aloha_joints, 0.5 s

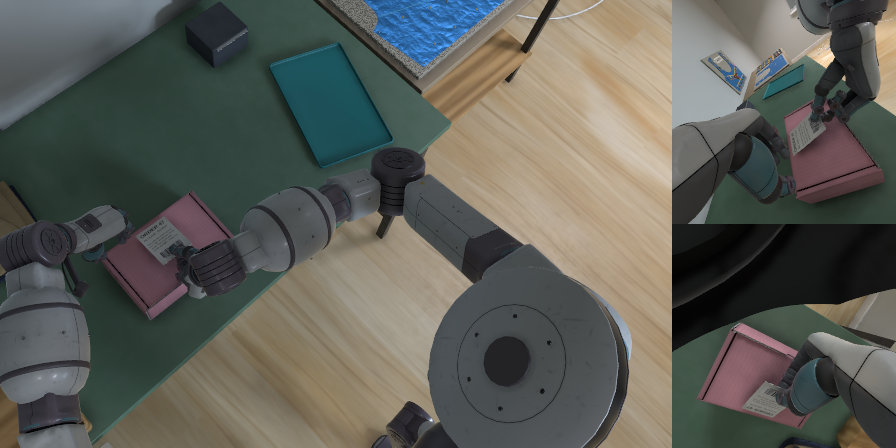R joints 85 22 -70 109 39 -94 -92, 728 42 119, 88 -10 -46, -43 25 -87, 0, tips 22 50 152, 25 66 154, 9 56 79. L joints 101 39 -75 77 107 -66 -58, 830 124 155, 8 -3 -100, -4 100 -3, 29, tips 21 -33 153, 30 -83 154, 6 -83 154. Torso joints 450. Base. Camera 266 327 1509, 17 -37 -91, -77 -63 11
[1.768, 0.675, -1.309, 1.350, 1.861, -1.149, -1.010, 0.25, 0.021, -0.033, 0.153, 0.030, -0.083, 0.154, 0.006, -0.083, 0.154, 1.479, 0.382, -1.217, 1.896, 0.683, -1.647, -1.612, 0.00, 0.022, 0.050, 0.152, 0.025, 0.066, 0.154, 0.009, 0.056, 0.079, 0.450, 0.000, 0.000, 0.000]

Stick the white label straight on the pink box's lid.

[1.735, 0.599, -1.337, 1.401, 1.778, -1.014, -0.936, 0.25, 0.021, -0.033, 0.153, 0.030, -0.083, 0.154, 0.006, -0.083, 0.154, 1.475, 0.382, -1.219, 1.897, 0.680, -1.644, -1.610, 0.00, 0.023, 0.059, 0.150, 0.027, 0.056, 0.150, 0.009, 0.056, 0.079, 0.450, 0.000, 0.000, 0.000]
